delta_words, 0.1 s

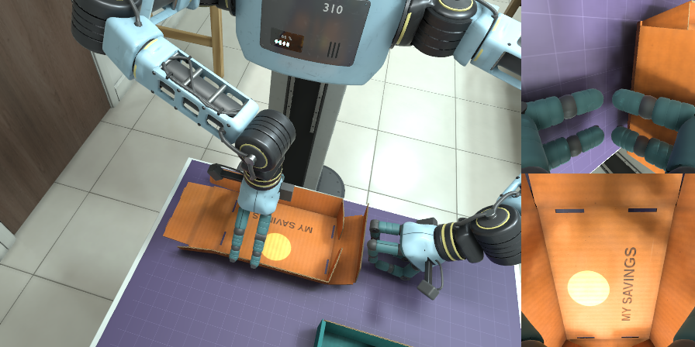R 25 632 358, 0 100 0, 27 0 96, 112, tips 19 -92 114, 19 93 114, -19 93 114, -19 -93 114. L 232 653 300, -65 74 19, -71 -67 20, 6, tips 19 11 109, 19 -11 109, -19 -11 109, -19 11 109. Base. Camera 677, 4 81 59, 100 -5 0

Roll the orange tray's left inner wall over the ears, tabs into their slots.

R right 1 down 4 tipaway 0t500513509i500488508m500488508r500509506 L down 1 close 1t500500500i500500500m500500500r500500500 B500500500
